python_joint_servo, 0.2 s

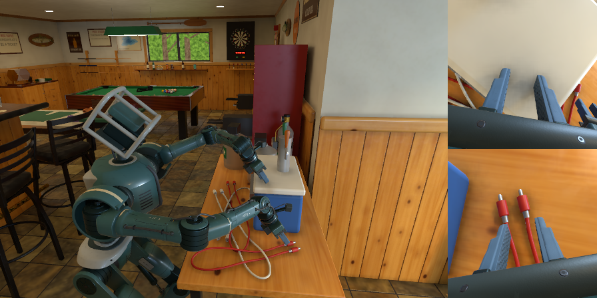R joints 88 10 -97 63 73 -56 39, 651 11 879, 49 21 -85, 38 -92 -1, 33. L joints 107 35 -92 94 71 -95 85, 567 201 1045, 47 27 -84, 49 -87 0, 33. Torso joints 326. Base. Camera 526 -907 1605, -11 93 -36, 99 12 -1
right.servo_j([1.542, 0.167, -1.688, 1.108, 1.267, -0.984, 0.672])
right.gripper.move(0.033)
left.servo_j([1.867, 0.616, -1.602, 1.643, 1.247, -1.664, 1.490])
left.gripper.move(0.033)
torso.move(0.326)
base.move(0.000, 0.000, 0.000)

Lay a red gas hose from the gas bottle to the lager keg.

right.servo_j([1.492, 0.106, -1.680, 0.971, 1.277, -0.940, 0.587])
left.servo_j([1.845, 0.616, -1.612, 1.637, 1.254, -1.649, 1.490])
torso.move(0.325)
